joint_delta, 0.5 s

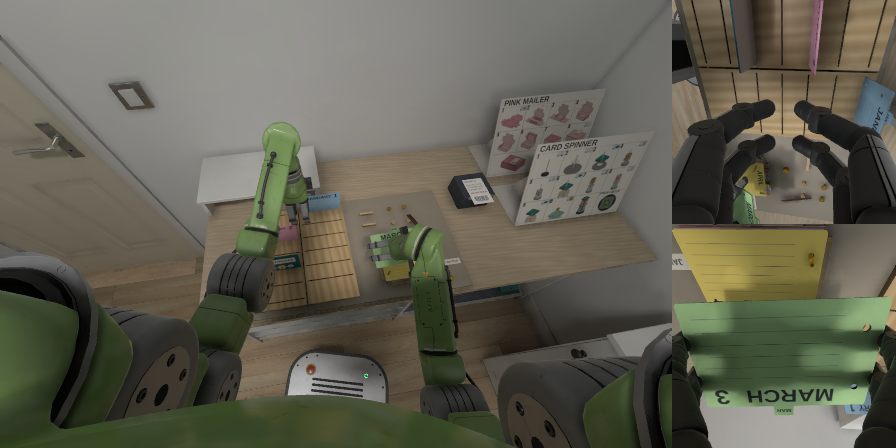R joints -8 -26 35 97 150 97 52, 476 -143 124, 42 5 -91, -27 96 -7, 126, tips 18 -81 142, 18 81 141, -18 81 141, -18 -81 141. L joints -3 -2 63 47 68 -152 -98, 511 152 207, -12 -7 -99, 96 23 -13, 16, tips 18 16 147, 18 -16 147, -18 -16 146, -18 16 146. Torso joints 809. Base. Camera 101 7 860, 51 5 -86, 10 -99 0

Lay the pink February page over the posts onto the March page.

R555615533306395724349500t500520507i500465509m500465509r500537510 L611488340670345638274501i500500500m500500500r500500500 B500500500
